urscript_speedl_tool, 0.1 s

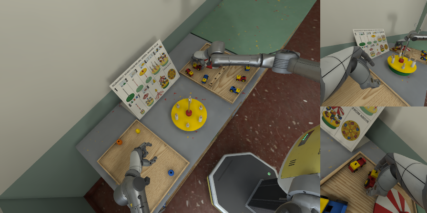R 135 983 798, -2 100 1, -82 -2 57, 37, tips 12 11 134, 17 81 136, 7 47 78, -11 44 70. L -144 840 181, 53 75 39, 40 18 -90, 31, tips 13 -18 134, 17 -84 135, 7 -47 80, -11 -44 71. Base. Camera 1013, -11 89 45, 99 13 0

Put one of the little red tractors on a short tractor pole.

speedl(in_tool([0.079, -0.010, -0.162, 0.00, 0.00, -0.26]), a=5) # right
rq_move(204) # right
set_thumb([0.001, 0.026, -0.008]) # right
set_index([-0.001, -0.027, -0.002]) # right
set_middle([0.000, 0.001, -0.009]) # right
set_ring([0.000, 0.001, -0.017]) # right
speedl(in_tool([0.000, 0.000, 0.000, 0.00, 0.00, 0.00]), a=5) # left
rq_move(177) # left
set_thumb([0.000, 0.000, 0.000]) # left
set_index([0.000, 0.000, 0.000]) # left
set_middle([0.000, 0.000, 0.000]) # left
set_ring([0.000, 0.000, 0.000]) # left
set_base([0.000, 0.000, 0.00])
